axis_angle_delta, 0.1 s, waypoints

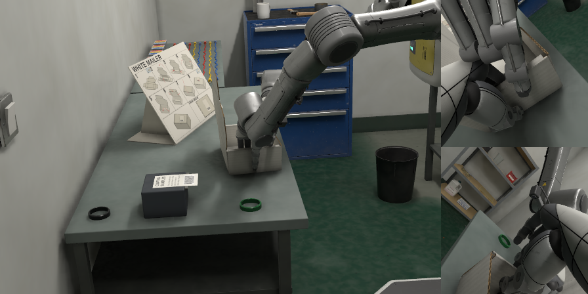R 573 86 971, 24 45 -86, 0 89 46, 38, tips 12 13 134, 16 89 135, 7 47 80, -11 43 72. L 623 96 908, 0 0 -100, -9 100 0, 4, tips 19 -49 131, 24 -68 135, 6 -69 134, -11 -70 130. Base. Camera 686 1708 1580, 2 -94 -35, -100 1 -6

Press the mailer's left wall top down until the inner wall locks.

right position: 0.0 0.0 -0.5; thumb: 0.0 0.0 0.0; index: 0.0 0.0 0.0; middle: 0.0 0.1 0.0; ring: 0.0 0.1 0.0
left position: 0.0 -0.1 0.0; rotation: 0.33 -0.23 0.91 0.9; gripper: 0.0; thumb: -0.8 -1.5 -0.6; index: -0.1 1.3 -0.4; middle: 0.0 0.6 -0.2; ring: 0.0 0.1 0.0
base: 0.0 0.0 0.0
